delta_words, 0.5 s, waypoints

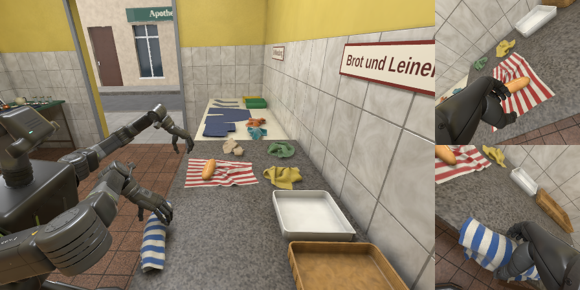R -243 554 603, -3 100 0, 100 3 2, 85, tips 15 -3 125, 21 97 125, 4 97 125, -13 97 122, -27 96 107. L -185 461 964, 0 100 0, -100 0 -4, 35, tips 15 -22 124, 21 -72 125, 4 -72 125, -12 -72 122, -27 -75 109. Base. Camera 604, -1 41 91, 100 3 0

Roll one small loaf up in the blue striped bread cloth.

R right 21 down 18 near 22 ccw 1 tipright 4 close 1t500500500i500500500m500500500r500500500l500502499 L open 1t500501500i500500500m500500500r500500500l500500500 B500500500
